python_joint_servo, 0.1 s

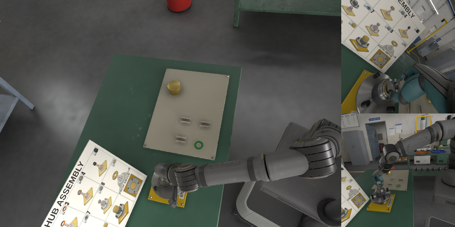R joints -83 37 -47 85 -4 44 54, 461 349 124, 0 -2 -100, 100 -6 1, 15, tips 12 22 104, 13 61 106, 5 38 53. Torso joints 526. Base. Camera 201 484 1059, 35 -33 -88, -84 -52 -14
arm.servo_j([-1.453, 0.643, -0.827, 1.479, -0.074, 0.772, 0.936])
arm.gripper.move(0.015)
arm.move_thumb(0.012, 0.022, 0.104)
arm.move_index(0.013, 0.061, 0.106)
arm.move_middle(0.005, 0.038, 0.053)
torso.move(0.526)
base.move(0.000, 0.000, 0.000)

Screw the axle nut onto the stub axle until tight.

arm.servo_j([-1.526, 0.535, -0.855, 1.630, -0.132, 0.691, 0.902])
arm.gripper.move(0.016)
arm.move_thumb(0.011, 0.020, 0.104)
arm.move_index(0.013, 0.061, 0.105)
